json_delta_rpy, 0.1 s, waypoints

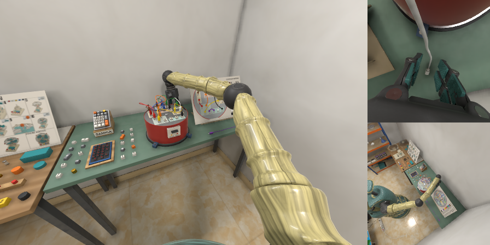R 956 -224 56, -9 -13 -99, 60 78 -16, 40. Base. Head -18 34. Camera 135 -28 491, 79 -26 -56, -31 -95 0

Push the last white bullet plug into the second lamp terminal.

{"arm": {"position": {"x": -0.5, "y": 0.8, "z": -5.3}, "rotation": {"roll": 0.1, "pitch": 0.1, "yaw": 0.1}, "grip": 0.19}, "base": {"forward": 0.0, "left": 0.2, "turn_left": 0.0}, "head": {"pan": 0.4, "tilt": 0.2}}
